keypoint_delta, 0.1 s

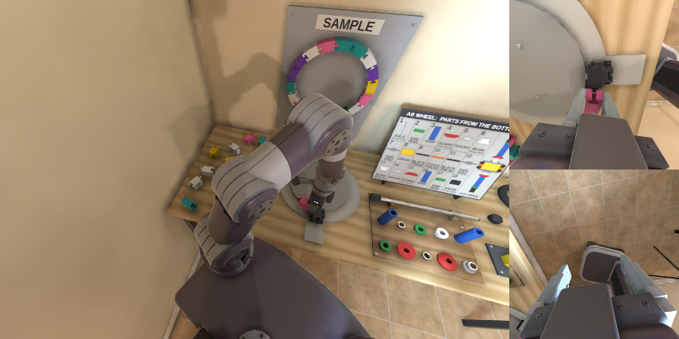R 457 658 -123, 0 100 0, -25 0 -97, 94. L 221 693 336, 1 100 0, -46 0 -89, 32. Base. Head 40 54. Camera 1493, 0 81 59, 100 0 0

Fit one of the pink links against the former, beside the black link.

R500500500500500500500500500 L499503500514499529485499472 B500500500 E499500
